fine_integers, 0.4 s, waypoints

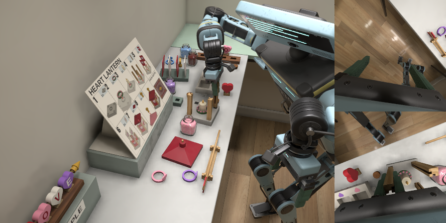R 361 -204 116, -13 8 -99, 60 80 -1, 18. L 418 436 268, 0 0 -100, 0 -100 0, 110. Base. Camera 803 856 889, -16 -77 -61, -97 22 -3
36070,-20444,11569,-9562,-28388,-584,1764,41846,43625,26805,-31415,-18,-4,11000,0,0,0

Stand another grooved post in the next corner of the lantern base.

36042,-20446,10772,-9540,-28384,-583,0,41842,43624,26806,-31414,-18,-4,11000,-3,-5,1
